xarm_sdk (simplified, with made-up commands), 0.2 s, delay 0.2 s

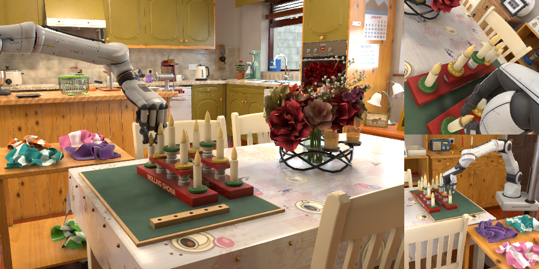R 635 373 903, -4 3 -100, 80 -60 -5, 0, tips 12 52 177, 33 77 178, 9 63 99, -14 59 88, -31 58 80. Camera 695 -863 1136, 8 98 -18, 100 -9 -1
arm.set_servo_cartesian([635.2, 373.2, 903.4, -177.3, -0.2, 53.3])
arm.set_gripper_position(0)
arm.move_thumb(12.1, 51.6, 177.0)
arm.move_index(32.5, 77.1, 178.2)
arm.move_middle(9.3, 62.6, 98.8)
arm.move_ring(-14.2, 59.4, 88.2)
arm.move_little(-30.7, 57.8, 80.1)

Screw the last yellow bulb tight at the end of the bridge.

arm.set_servo_cartesian([635.3, 373.3, 903.0, -177.3, -0.1, 53.3])
arm.move_thumb(26.1, 62.6, 172.4)
arm.move_index(26.0, 66.9, 173.2)
arm.move_middle(9.3, 62.5, 98.3)
arm.move_ring(-14.3, 59.4, 87.8)
arm.move_little(-30.2, 57.8, 80.0)
